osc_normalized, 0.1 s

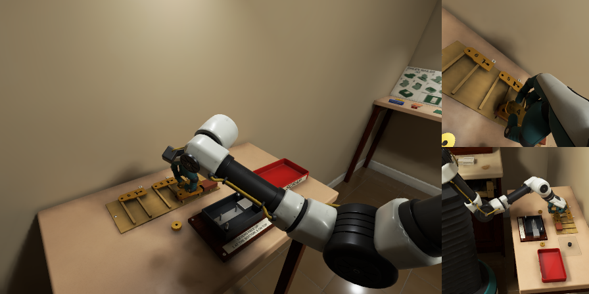R 547 -363 912, -1 0 -100, 90 -43 -1, 12, tips 17 28 107, 18 64 108, 6 45 63, -10 43 56, -22 42 51. Base. Camera 276 65 1313, 33 -82 -47, -90 -42 9

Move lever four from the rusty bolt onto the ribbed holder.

[-0.001, -0.004, 0.000, 0.000, 0.000, 0.000, 1.00, 0.000, 0.000, 0.000, 0.000, 0.000, 0.000, 0.000, 0.000, 0.000, 0.000, 0.000, 0.000, 0.000, 0.000, 0.000, 0.000, 0.000, 0.000]
